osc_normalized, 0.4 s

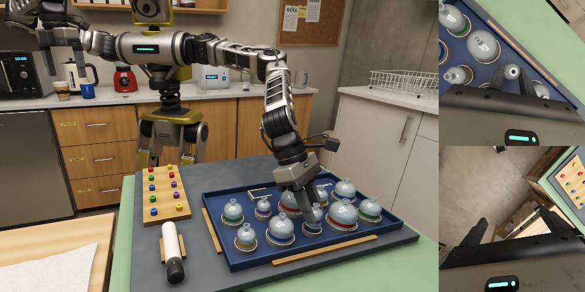R 393 -90 1130, 0 0 -100, 0 100 0, 110. L 487 645 875, 20 46 -86, 91 -41 0, 30. Base. Camera 956 593 1207, -87 -30 -38, -33 94 0

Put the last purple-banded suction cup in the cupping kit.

[0.000, 0.000, 0.000, 0.000, 0.000, 0.000, -1.00, 0.006, 0.001, -0.060, 0.000, 0.000, 0.000, 0.63, 0.000, 0.000, 0.000]
